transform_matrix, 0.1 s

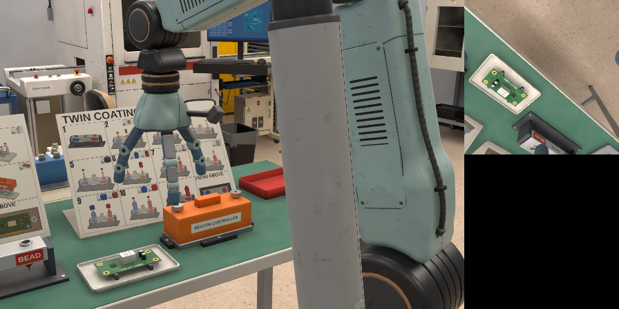R 385 7 1102, 0 0 -100, 0 100 0, 142, tips 0 -82 147, 71 41 147, -71 41 147. Base. Camera -265 530 1394, 66 -70 -29, -73 -69 0
matrix: -1.000 0.000 0.001 0.385 0.000 1.000 -0.002 0.007 -0.001 -0.002 -1.000 1.102; gripper: 0.142; thumb: 0.000 -0.082 0.147; index: 0.071 0.041 0.147; middle: -0.071 0.041 0.147
base: 0.000 0.000 0.000

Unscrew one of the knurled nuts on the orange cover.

matrix: -1.000 0.000 0.000 0.386 0.000 1.000 0.000 0.005 0.000 0.000 -1.000 1.101
base: 0.007 -0.014 0.000
